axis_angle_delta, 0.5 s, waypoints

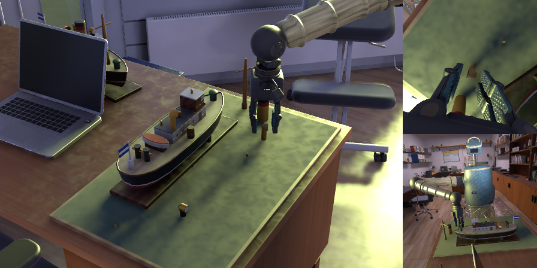R 690 -25 795, 0 0 -100, 67 74 0, 40. Camera -207 948 1657, 63 -53 -56, -65 -76 -2

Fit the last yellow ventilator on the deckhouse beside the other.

position: 0.0 0.0 0.0; gripper: 0.0
